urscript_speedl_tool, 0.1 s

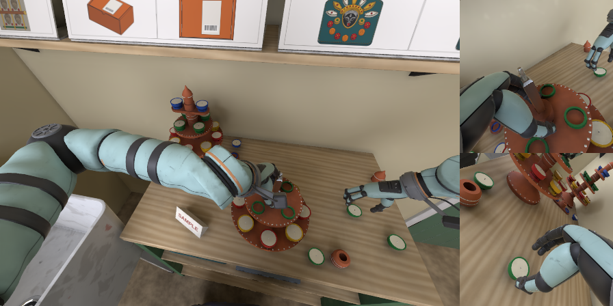R 363 473 225, 0 100 0, -92 0 39, 49, tips 13 9 104, 18 70 105, 3 71 105. L 98 366 206, 41 90 -16, -35 -1 -94, 43, tips 13 -11 104, 17 -67 105, 3 -67 105. Base. Camera 1289, -1 74 67, 100 1 0

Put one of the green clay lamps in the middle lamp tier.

speedl(in_tool([0.000, 0.000, 0.000, 0.00, 0.00, 0.00]), a=5) # right
rq_move(99) # right
set_thumb([0.000, 0.000, 0.000]) # right
set_index([0.000, 0.000, 0.000]) # right
set_middle([0.000, 0.000, 0.000]) # right
speedl(in_tool([-0.061, -0.009, -0.079, -0.01, -0.12, 0.09]), a=5) # left
rq_move(118) # left
set_thumb([0.000, 0.000, 0.000]) # left
set_index([0.000, 0.000, 0.000]) # left
set_middle([0.000, 0.000, 0.000]) # left
set_base([0.000, 0.000, 0.00])
